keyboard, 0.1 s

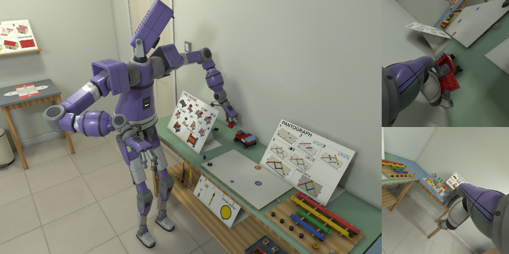R -180 692 913, 22 91 -34, 69 -40 -61, 42, tips 15 18 124, 24 75 125, 6 76 125, -10 40 66. L 280 906 1662, 19 98 5, -58 7 81, 27, tips 16 -19 107, 16 -76 107, 6 -45 62, -10 -43 55. Base. Camera 981, 0 48 87, 100 1 0

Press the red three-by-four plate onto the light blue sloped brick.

R> x1 L> d13 r4 s17 x15
